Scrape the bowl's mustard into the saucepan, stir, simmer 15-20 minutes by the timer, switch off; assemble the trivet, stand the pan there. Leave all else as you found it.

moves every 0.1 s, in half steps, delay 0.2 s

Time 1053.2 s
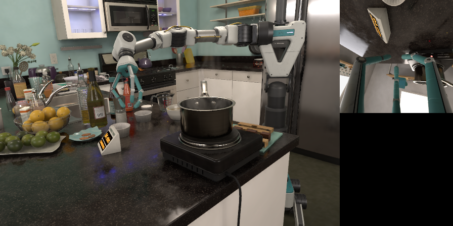C516 R460552467510573433598482496037t500475699i521513699m478513699e510494586

hold
hold
hold
hold
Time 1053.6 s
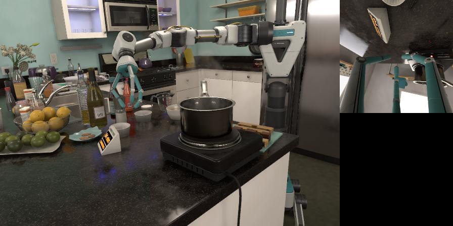C516 R460552467510573433598482496037t500475699i521513699m478513699e510494586

hold
hold
hold
hold
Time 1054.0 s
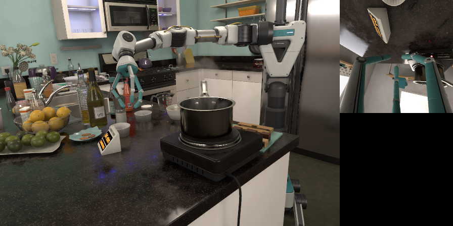C516 R460552467510573433598482496037t500475699i521513699m478513699e510494586

hold
hold
hold
hold
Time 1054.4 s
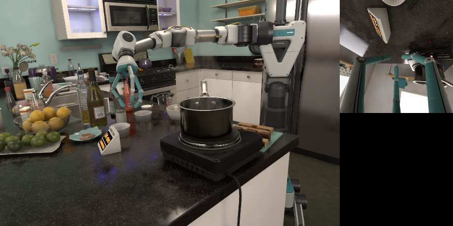C516 R460552467510573433598482496037t500475699i521513699m478513699e510494586

hold
hold
hold
hold
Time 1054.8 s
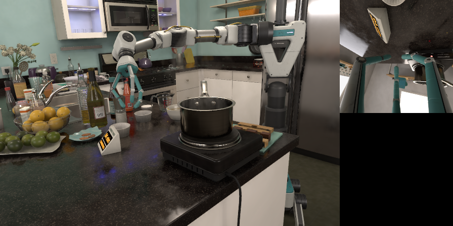C516 R460552467510573433598482496037t500475699i521513699m478513699e510494586

hold
hold
hold
hold
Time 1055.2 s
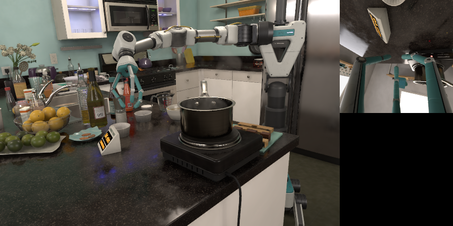C516 R460552467510573433598482496037t500475699i521513699m478513699e510494586

hold
hold
hold
hold
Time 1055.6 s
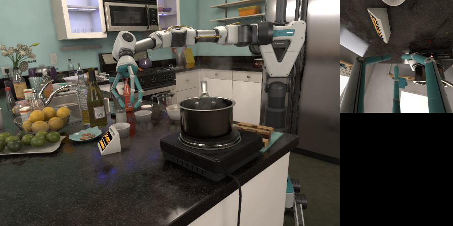C516 R460552467510573433598482496037t500475699i521513699m478513699e510494586

hold
hold
hold
hold
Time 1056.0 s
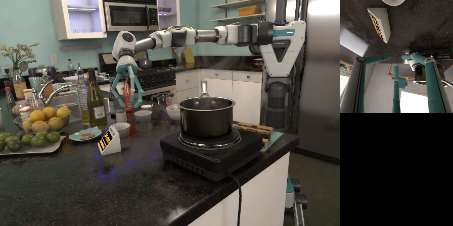C516 R460552467510573433598482496037t500475699i521513699m478513699e510494586

hold
hold
hold
hold
